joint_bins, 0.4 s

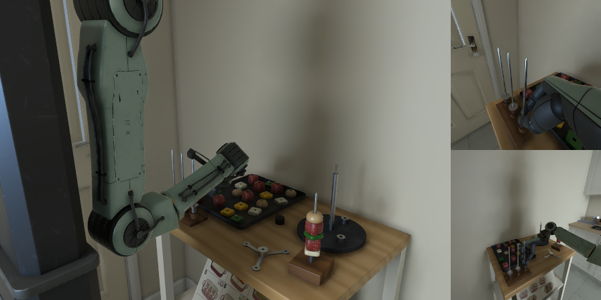R joints -6 -12 115 43 -81 -16, 393 218 77, -31 44 -84, 82 57 0, 0, tips 20 47 148, 22 66 150, 8 53 82, -13 48 73. Torso joints 791. Base. Camera -253 -614 584, 65 69 -32, 73 -69 -1

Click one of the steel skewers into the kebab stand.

128 129 138 127 120 136 0 128 128 128 128 128 128 128 128 126 128 129 126 128 128 128 128
